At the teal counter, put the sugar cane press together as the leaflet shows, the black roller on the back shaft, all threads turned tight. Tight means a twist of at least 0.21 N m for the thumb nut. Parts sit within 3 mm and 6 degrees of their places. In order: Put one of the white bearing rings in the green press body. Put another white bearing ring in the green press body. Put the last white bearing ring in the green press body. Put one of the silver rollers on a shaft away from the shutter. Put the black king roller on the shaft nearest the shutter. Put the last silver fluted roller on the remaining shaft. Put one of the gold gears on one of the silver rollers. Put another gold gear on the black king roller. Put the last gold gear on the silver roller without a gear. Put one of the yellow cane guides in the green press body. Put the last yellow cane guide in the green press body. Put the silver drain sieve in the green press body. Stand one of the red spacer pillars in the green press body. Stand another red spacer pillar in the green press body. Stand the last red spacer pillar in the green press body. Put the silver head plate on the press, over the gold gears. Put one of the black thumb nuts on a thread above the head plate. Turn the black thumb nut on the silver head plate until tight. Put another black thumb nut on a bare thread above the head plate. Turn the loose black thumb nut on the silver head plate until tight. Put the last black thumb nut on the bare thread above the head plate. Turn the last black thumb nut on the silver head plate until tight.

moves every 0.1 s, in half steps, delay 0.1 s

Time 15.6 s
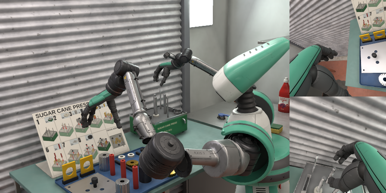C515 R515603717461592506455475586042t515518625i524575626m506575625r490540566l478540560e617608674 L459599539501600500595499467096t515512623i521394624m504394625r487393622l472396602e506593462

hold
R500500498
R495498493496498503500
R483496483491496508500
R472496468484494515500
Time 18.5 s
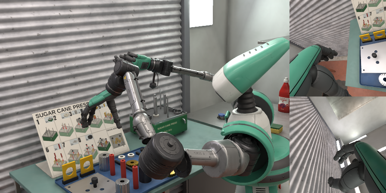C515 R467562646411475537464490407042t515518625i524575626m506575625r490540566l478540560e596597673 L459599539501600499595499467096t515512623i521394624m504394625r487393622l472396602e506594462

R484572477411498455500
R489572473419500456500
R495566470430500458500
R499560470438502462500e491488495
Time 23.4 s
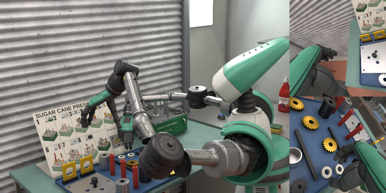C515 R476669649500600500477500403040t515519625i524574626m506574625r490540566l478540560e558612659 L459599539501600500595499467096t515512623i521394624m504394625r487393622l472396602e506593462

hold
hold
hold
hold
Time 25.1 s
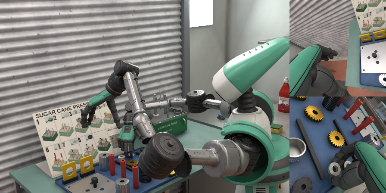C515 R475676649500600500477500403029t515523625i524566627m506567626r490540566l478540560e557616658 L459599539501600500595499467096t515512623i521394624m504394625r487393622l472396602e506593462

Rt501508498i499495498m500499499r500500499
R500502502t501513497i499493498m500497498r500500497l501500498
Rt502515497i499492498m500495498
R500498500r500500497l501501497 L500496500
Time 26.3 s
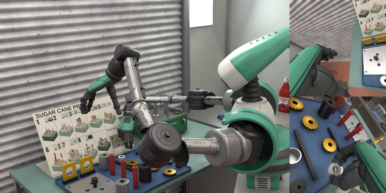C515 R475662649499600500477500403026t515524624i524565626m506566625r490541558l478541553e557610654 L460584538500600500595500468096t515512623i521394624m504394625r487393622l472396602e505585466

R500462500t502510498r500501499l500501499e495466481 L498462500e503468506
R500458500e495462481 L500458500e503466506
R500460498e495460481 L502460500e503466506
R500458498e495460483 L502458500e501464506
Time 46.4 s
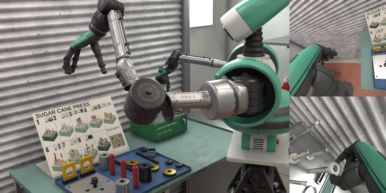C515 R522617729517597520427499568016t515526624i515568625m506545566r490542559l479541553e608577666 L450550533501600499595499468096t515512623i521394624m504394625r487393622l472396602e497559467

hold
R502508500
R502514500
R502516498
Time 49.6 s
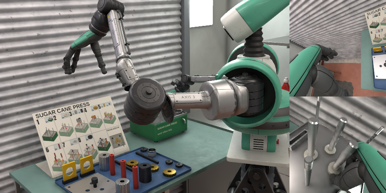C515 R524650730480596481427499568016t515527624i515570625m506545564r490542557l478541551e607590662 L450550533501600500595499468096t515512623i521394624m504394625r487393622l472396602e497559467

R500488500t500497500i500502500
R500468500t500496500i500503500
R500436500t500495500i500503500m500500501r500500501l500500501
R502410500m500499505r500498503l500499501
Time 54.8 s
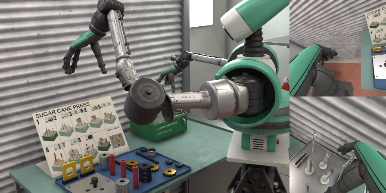C515 R524617730480596481427499568096t515488623i524606624m506606625r490541566l479539559e613576666 L450550533501600499595499468096t515512623i521394624m504394625r487393622l472396602e497559467

R473488440502488498500
R463508415504482497500t500502501i500498501m500498500e520476500
R454518399504480497500m500498500e518480499
R451522395504480497500t500502501i500497501m500497500e506488501
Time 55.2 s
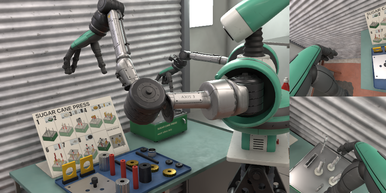C515 R518616717483597481421498561096t515489623i524605625m506605625r490541566l479539559e616572666 L450550533501600499595499468096t515512623i521394624m504394625r487393622l472396602e497559467

R451522393504478497500e496504501
R451522395504478497500t500502500i500498500m500498500e491524497
R451520395504478499500t500502500e487534496
R451520395504478499500t500502500i500498500m500498500e481540495
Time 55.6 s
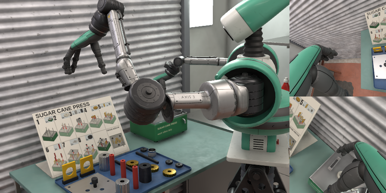C515 R508621696488598482413499549095t515492624i524601625m506602625r490541566l479539559e615575665 L450550533501600499595499468096t515512623i521394624m504394625r487393622l472396602e497558467

R452522393504478497500i500499500e473544495
R454522392504478497500t500502500i500498500m500497500e466544494
R454522392506478497500
R456522392506478497500t500502500i500498500m500497500
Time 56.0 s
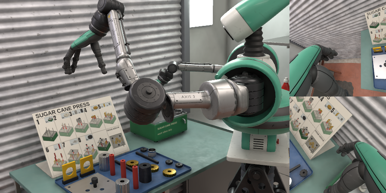C515 R499626674492598483406499535091t515494624i524599625m506600625r490541566l479539559e608584664 L450550533501600499595499468096t515512623i521394624m504394625r487393622l472396602e497558467

R458520392504480497500
R462522391504478499500t500502500i500498500m500498500
R464522391504478499500
R466522388504478499500t500503500i500498500m500498500
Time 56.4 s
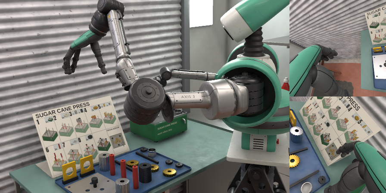C515 R491630652496599486402499520086t515496624i524597625m506597625r490541566l479539559e599593661 L450550533501600499595499468096t515512623i521394624m504394625r487393622l472396602e497558467

R468520388504478499500t500506501i500498500m500497500r500500499
R470522388506478501500t500502500i500498500r500499500
R472520387506480501500t500505500i500498500m500498500r500500499
R476522386504480501500t500501500i500498500m500498500r500499500
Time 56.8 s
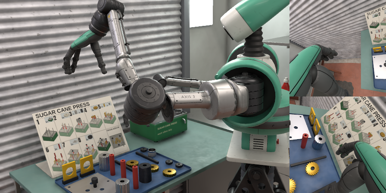C515 R484635629499599489400499505079t515500625i524595625m506594625r490540566l479539559e589601655 L450550533501600499595499468096t515512623i521394624m504394625r487393622l472396602e497558467

R476520386504478501500t500504500i500497500m500497500r500500499
R480522386506478501500t499500500i500498500m500498500r500500501
R480522386506478501500
R482522385504478501500t499500500
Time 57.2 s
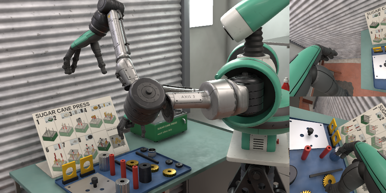C515 R480640606500600493401499490074t515503624i524592625m506592625r490540566l479539559e578607647 L450550533501600499595499468096t515512623i521394624m504394625r487393622l472396602e497558467

R482522385504480501500t501500500i500499500m500499500
R484522385504480501500t500502500i500497500m500497500e447516453
R484522385504478501500t501504500r500500499
R482520387504478501500t500502500
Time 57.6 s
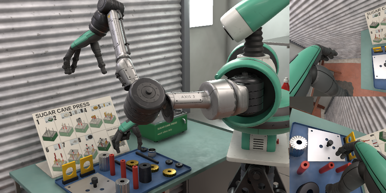C515 R476644583501600496403500475072t515504624i524590625m506590625r490540567l479539559e567611637 L450550533501600499595499468096t515512623i521394624m504394625r487393622l472396602e497559467

R482524385504478501500t500503500i500498500m500498500
R485530391504480501500t500507500i500496500m500496500r500500498l500500498
R489548417504484501500t500502500i500499500m500499500r499500500l500499500
R493560448t500498500r500500501l500500501
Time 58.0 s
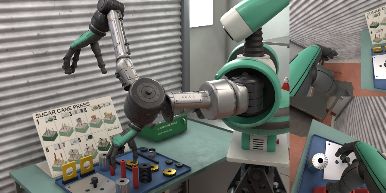C515 R473649563501600499407501462065t515507624i524588625m506588625r490540565l479539559e560613627 L450550533501600499595499468096t515512623i521394624m504394625r487393622l472396602e497559467

R496546478500496502500t500496500
hold
hold
R502500502
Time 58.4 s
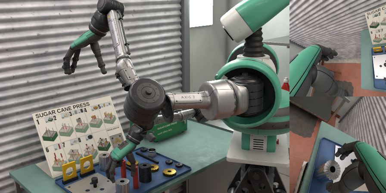C515 R472657556500600500409500458067t515506625i524588625m506588625r490540566l479539560e559615621 L450550533501600499595499468096t515512623i521394624m504394625r487393622l472396602e497559467

hold
hold
R500500500
hold
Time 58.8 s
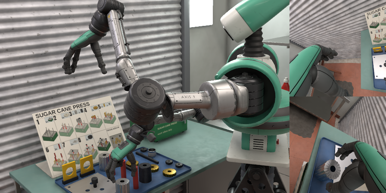C515 R472657556500600500409500458067t515506624i524588625m506588625r490540566l479539560e559615621 L450550533501600499595499468096t515512623i521394624m504394625r487393622l472396602e497559467

hold
R494510499
R491522497500502500500
R493528497
R498530500t500503500i500497500m500497500
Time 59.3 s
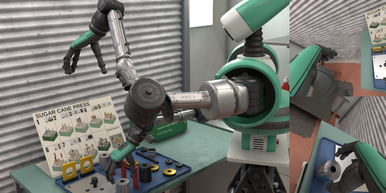C515 R471660556500600500409500459067t515506624i524588625m506588625r490540566l479539560e559615620 L450550533501600499595499468096t515512623i521394624m504394625r487393622l472396602e497559467

R500528500t500505500i500495500m500495500
R500524500i500495500
R500514500t500504500i500495500m500495500
Rt500504500i500495500m500495500
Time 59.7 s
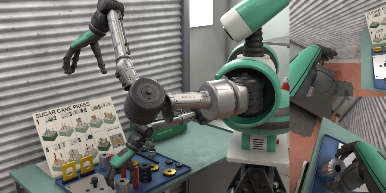C515 R471666556500600500409500459058t515510625i524583625m506583625r490540566l479539560e559616619 L450550533501600499595499468096t515512623i521394624m504394625r487393622l472396602e497559467

Rt500504500i500495500m500495500
Rt500504500i500495500m500495500
Rt500499500i500495500m500495500
Ri500495500m500495500
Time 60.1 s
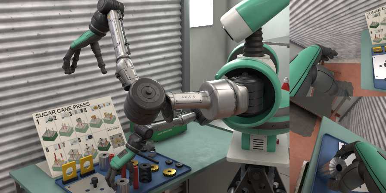C515 R471666556500600500409500459049t515513625i524577625m506577625r490540566l479539560e559616619 L450550533501600499595499468096t515512623i521394624m504394625r487393622l472396602e497559467

Ri500501500m500495500
Rt500508499i500497499m500497499r500500499l500500499
Rt501524496i499489498m500491497r500500497l500500497
Rt503538490i498482496m500484494l501500497
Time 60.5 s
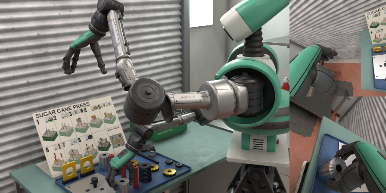C515 R471666556500600500409500459046t515514624i524575625m506574625r490540565l478539559e559616619 L450550533501600499595499468096t515512623i521394624m504394625r487393622l472396602e497559467

Rt504539488i498481495m500482493r500500497
Rt504540488i498479495m500480493r500500497l501501497
Ri498478495
R500486498r500500497
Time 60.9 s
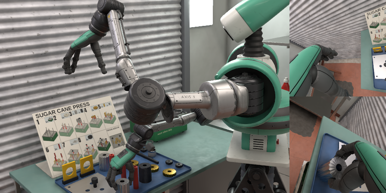C515 R471666556500600500409500459043t515516624i525574625m507574625r490540561l479540555e559616619 L450550533501600499595499468096t515512623i521394624m504394625r487393622l472396602e497559467

R502466498m499480493r500500497l500500498
R500434502
R500398510t504540487r500501497l500500498
R503380528500504500500e484466533
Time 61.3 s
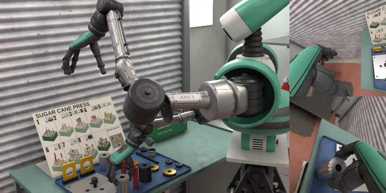C515 R471656557500600500409500459043t515515624i525574626m506573625r491540559l479540553e558614621 L450550533501600499595499468096t515512623i521394624m504394625r487393622l472396602e497559467

R505382550500510500500e491466542
R507402574500518500500r499501499l500501499e504472548
R509424594500526500500e519480551
R511440608500528500500e528482554
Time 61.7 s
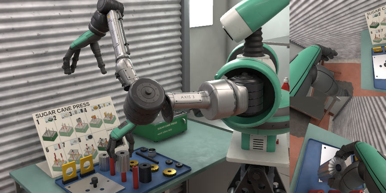C515 R472638570500600500405500470043t515515624i525574626m506573625r490542557l478541552e559609630 L450550533501600500595499468096t515512623i521394624m504394625r487393622l472396602e497559467

R510448612500528500500t505540487r500501499l500501499e532482553
R512452612500528498500e531480551
R512454612500528498500e531478549
R512454612502528500500e533476547
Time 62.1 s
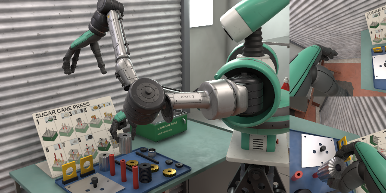C515 R474629593500600500401500489043t516515625i525574626m506573625r490542556l478542551e566606641 L450550533501600499595499468096t515512623i521394624m504394625r487393622l472396602e497559467

R512454612502528500500e532476543
R514454611502528500500e534476541
R518456611500528500500e535476538
R520458610500528500500e537474536
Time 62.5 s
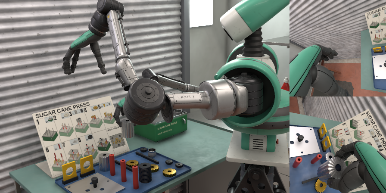C515 R476621616500600500400500509043t516515625i525574626m506573625r490542556l478542551e573601649 L450550533501600499595499468096t515512623i521394624m504394625r487393622l472396602e497559467

R522460612502528500500e537474534
R524462612502528500500e536474532
R528466611500530500500e535476528
R530466610500530500500e537474526
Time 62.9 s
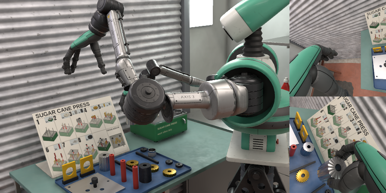C515 R481615638500600500404500529043t516515625i525574626m506573625r490542556l478542551e581597655 L450550533501600499595499468096t515512623i521394624m504394625r487393622l472396602e497559467

R532466610500528498500e535472524
R534468610502528500500e534472522
R536470609502530500500e536472522
R540474609502530500500e536476518
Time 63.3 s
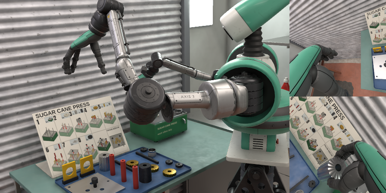C515 R486611658500600500411500545043t516515625i525574626m506573625r490542556l478542551e586593659 L450550533501600499595499468096t515512623i521394624m504394625r487393622l472396602e497558467

R542474608500528500500e533476516
R543476606500528500500e531478513
R545478606500530500500e528478511
R545478606502530500500e524476510
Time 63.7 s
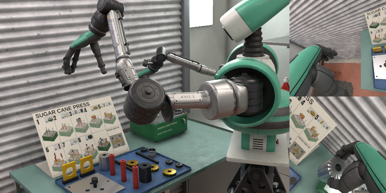C515 R495607683500600500423500564043t516515625i525574626m506573625r490542556l478542551e595587663 L450550533501600499595499468096t515512623i521394624m504394625r487393622l472396602e497558467

R546478608502530500500
R545476606502528500500
R547478605500528500500
R543486596500526500500
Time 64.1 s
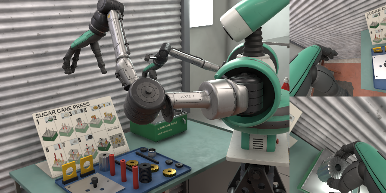C515 R503605703501600500436500577043t516515625i525574626m506573625r490542556l478542551e597584664 L450550533501600499595499468096t515512623i521394624m504394625r487393622l472396602e497558467

R537498581502524500500t502540487m500482494r500501500
R524504553502516500500
R512500524
hold
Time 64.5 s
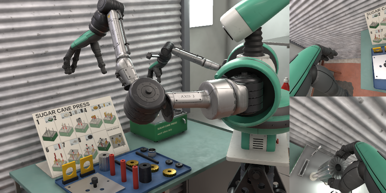C515 R510606719501600500447501585043t515516624i525574626m507574626r490543556l478542551e597582665 L450550534501600499595499468096t515512623i521394624m504394625r487393622l472396602e497558467

R501490494502500500500
hold
R501492496
R502500498500500502500
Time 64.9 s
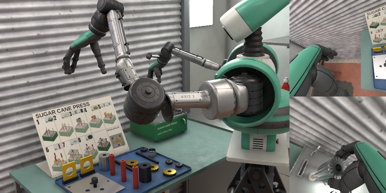C515 R510606718501600501447500585043t515516624i525574626m507574626r490543556l478542551e597582665 L450550533501600499595499468096t515512623i521394624m504394625r487393622l472396602e497558467

R502508498
R502510498500500502500
R502506498t505540487i496478494m499481493
R501504496
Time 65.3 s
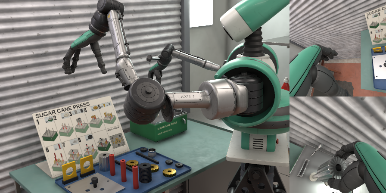C515 R510610718500600501447499585043t515516624i525574626m507574626r490543556l478542551e599583664 L450550533501600499595499468096t515512623i521394624m504394625r487393622l472396602e497558467

R501506496
R501516496
R502530498
R502548498
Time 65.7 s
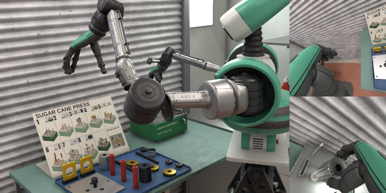C515 R509614718500600501447499585043t516516624i524574626m506573625r490543556l478542551e599584664 L450550533501600499595499468096t515512623i521394624m504394625r487393622l472396602e497558467

R502562498
R502568498
R502562498
R502548498e504510497
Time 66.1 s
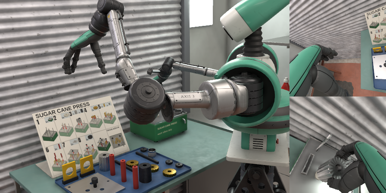C515 R510629719500600501447500585043t516515624i524574626m506573625r490543556l478542551e601589663 L450550533501600499595499468096t515512623i521394624m504394625r487393622l472396602e497558467

R502532498e502506498
R502518498e502504498
R502512498e500504498
R502506498e500502500
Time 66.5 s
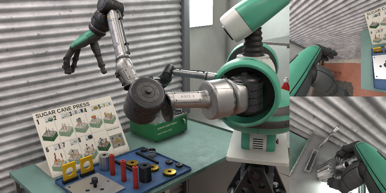C515 R510636719500600501447499585043t516515625i524574626m506573625r490543556l478542551e601590662 L450550533501600499595499468096t515512623i521394624m504394625r487393622l472396602e497558467

hold
hold
hold
hold
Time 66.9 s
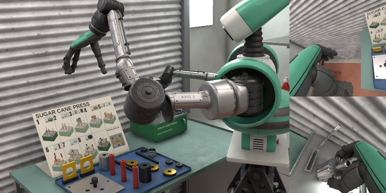C515 R510636719500600501447499585043t516515624i524574626m506573625r490543556l478542551e601590662 L450550533501600499595499468096t515512623i521394624m504394625r487393622l472396602e497559467

R501500496t501521496i499489498m500490497
Rt500501500i500500501m500499500
Rt500499500i500501500m500501500
R500500498t500498500i500501500m500501500
Rt500498500i500501500m500501500
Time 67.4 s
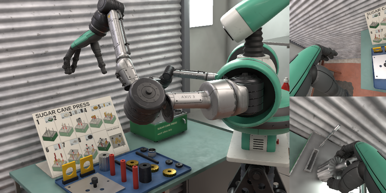C515 R510636719500600501447499585048t516514625i524577626m506575626r490543556l478542551e601590662 L450550533501600499595499468096t515512623i521394624m504394625r487393622l472396602e497559467

Rt500498500i500502500m500502500
Rt500494499i499508499m500508499r500498503l500499503
Rt500495500i500508499m500511499r500497504
Rt499497500i500505500m500507500r500498507l501498506
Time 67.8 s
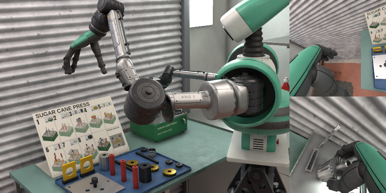C515 R509636718500600501447499585056t516510624i523582626m506580625r490542558l478541552e601590662 L450550533501600499595499468096t515512623i521394624m504394625r487393622l472396602e497559467

Rt499500500i500501500m500502500l500499503
Rr500500504l500500503
R500498500t500501500l500500502
Rt500501500r500500502
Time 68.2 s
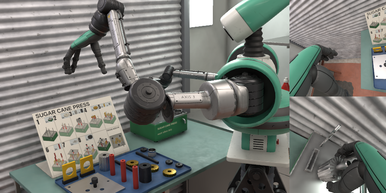C515 R510636718500600501447499585061t515509624i523584625m506585625r490540564l478540557e601590662 L450550533501600499595499468096t515512623i521394624m504394625r487393622l472396602e497559467

R500496500r500500502
R502484500l500500501
R502464498
R495446481500496500500
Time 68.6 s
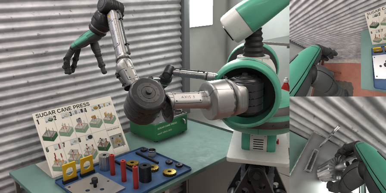C515 R510633718500600501447499585061t515509624i523584625m506585625r490540566l478540559e601589662 L450550533501600499595499468096t515512623i521394624m504394625r487393622l472396602e497559467

R484440454500486500500l501499501
R475454425500476500500
R468480400500470500500
R464502389500468500500t500499500i500501500m500501500
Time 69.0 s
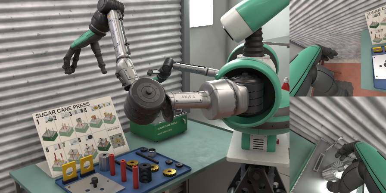C515 R506625708499600501438499579061t515509624i523584625m506585625r490540566l479539560e602587663 L450550533501600499595499468096t515512623i521394624m504394625r487393622l472396602e497559467

R464508387500466500500
R464510387498466498500
R463512385498466498500
R465512384498466500500t500499500i500501500e484516493
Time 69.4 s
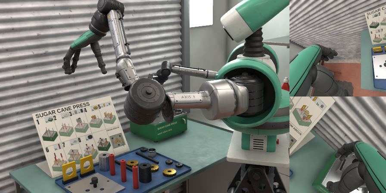C515 R498627682500600501420499560062t515508624i523585625m506586625r490540566l479539560e602591662 L450550533501600499595499468096t515512623i521394624m504394625r487393622l472396602e497559467

R469514386500466500500e486516492
R475518385500466500500m500501500e484518491
R479524384498466500500
R482526385498466500500t500499500i500501500
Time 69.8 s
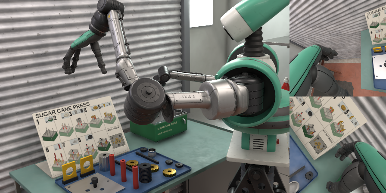C515 R492630658500600501408499539063t515508624i523586625m506586625r490540566l479539560e599594660 L450550533501600499595499468096t515512623i521394624m504394625r487393622l472396602e497558467

R486528385500466500500
R490530386500468500500t500499500m500501500
R496534385498468500500
R498536387498468500500t500499500i500501500
